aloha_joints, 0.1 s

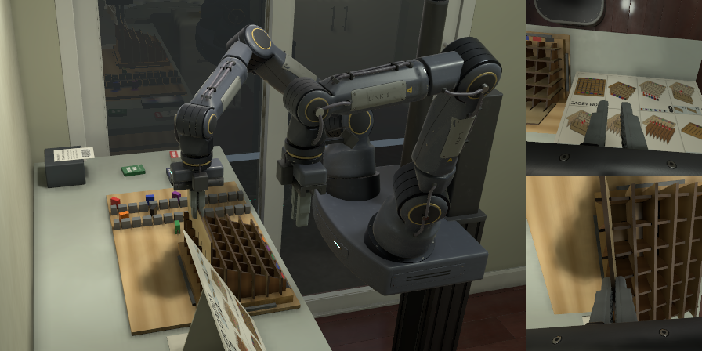R joints -10 54 34 74 -44 76 -37, 514 19 187, 0 0 -100, -100 0 0, 3. L joints -16 3 -21 91 -19 85 -4, 389 332 345, 0 0 -100, 1 100 0, 14. Torso joints 588. Base. Camera 780 1313 987, -27 -84 -47, -96 29 4
[-0.276, 0.052, -0.361, 1.588, -0.335, 1.480, -0.064, 0.13, -0.178, 0.937, 0.589, 1.292, -0.774, 1.334, -0.647, 0.03, 0.588, 0.000, 0.000, 0.000]

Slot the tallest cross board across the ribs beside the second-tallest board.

[-0.276, 0.051, -0.361, 1.589, -0.335, 1.479, -0.064, 0.13, -0.170, 0.958, 0.573, 1.320, -0.788, 1.287, -0.635, 0.00, 0.588, 0.000, 0.000, 0.000]
